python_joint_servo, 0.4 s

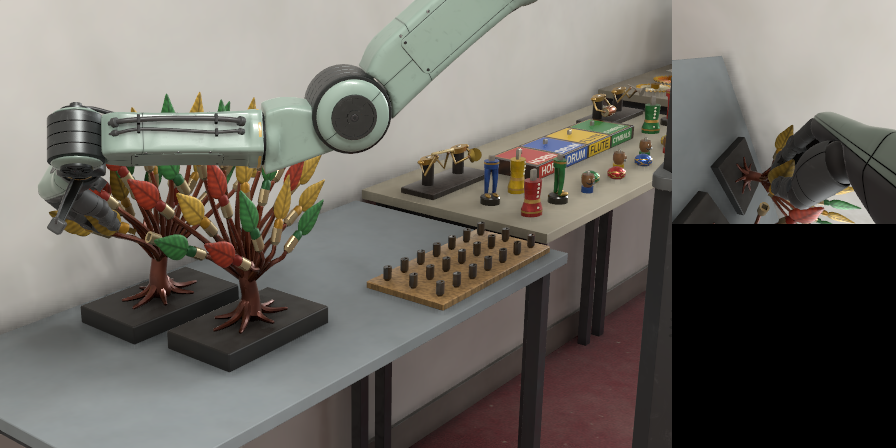R joints -38 42 51 -57 -90 31, 693 231 254, -7 -70 -71, 99 -15 5, 1, tips 19 44 149, 30 65 150, 8 64 150, -13 51 68. Torso joints 751. Camera -334 1429 780, 45 -83 -33, -88 -47 -1
arm.servo_j([-0.664, 0.731, 0.883, -0.999, -1.573, 0.537])
arm.gripper.move(0.001)
arm.move_thumb(0.019, 0.044, 0.149)
arm.move_index(0.030, 0.065, 0.150)
arm.move_middle(0.008, 0.064, 0.150)
arm.move_ring(-0.013, 0.051, 0.068)
torso.move(0.751)

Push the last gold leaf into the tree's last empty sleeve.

arm.servo_j([-0.665, 0.734, 0.863, -0.991, -1.577, 0.538])
arm.gripper.move(0.000)
arm.move_thumb(0.020, 0.054, 0.146)
arm.move_index(0.029, 0.060, 0.148)
arm.move_middle(0.007, 0.059, 0.148)
arm.move_ring(-0.013, 0.050, 0.068)
